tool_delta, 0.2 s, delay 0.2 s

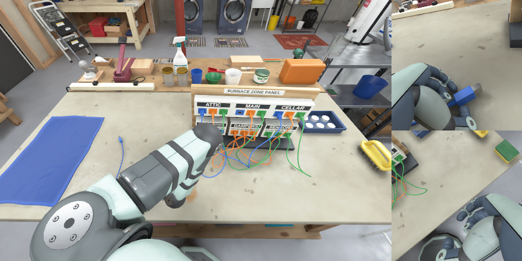R 495 331 102, -78 57 24, 62 72 30, 20, tips 14 17 90, 14 62 92, 5 37 62, -8 34 56. L -98 680 362, 45 82 34, 61 0 -80, 16, tips 14 -19 90, 14 -59 91, 5 -37 62, -8 -34 55. Base. Head 31 49. Camera 679, 0 75 66, 100 0 0

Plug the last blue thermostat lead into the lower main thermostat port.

R500500500500500500499t500500500i500500500m500500499r500500500 L500500500500500500491t501495500i501508500m500500499r500500500 B500500500 E499500
